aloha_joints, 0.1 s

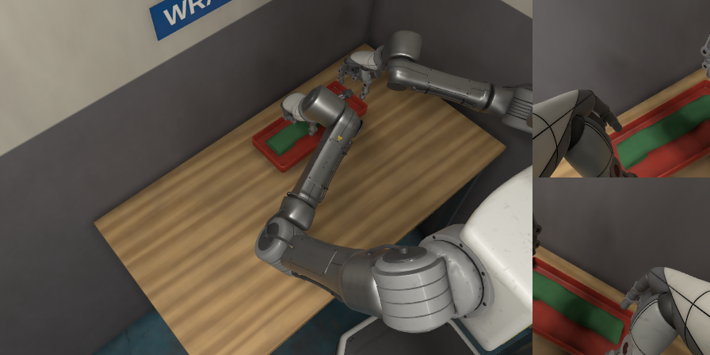R joints 38 33 -39 97 31 -70 44, 713 -156 164, -2 14 -99, 99 15 0, 42, tips 12 11 134, 16 91 136, 7 47 80, -11 43 71. L joints 40 17 -47 95 10 -85 70, 683 32 164, 2 -14 -99, -99 -16 0, 42, tips 12 -11 134, 16 -91 135, 7 -47 80, -11 -43 71. Torso joints 845. Base. Camera -31 541 1269, 47 -25 -85, -51 -86 -3
[0.698, 0.298, -0.813, 1.665, 0.180, -1.492, 1.215, 0.41, 0.012, -0.011, 0.134, 0.016, -0.091, 0.135, 0.007, -0.047, 0.080, -0.011, -0.043, 0.071, 0.655, 0.570, -0.678, 1.689, 0.540, -1.217, 0.764, 0.41, 0.012, 0.011, 0.134, 0.016, 0.091, 0.136, 0.007, 0.047, 0.080, -0.011, 0.043, 0.071, 0.845, 0.000, 0.000, 0.000]

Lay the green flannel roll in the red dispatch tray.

done
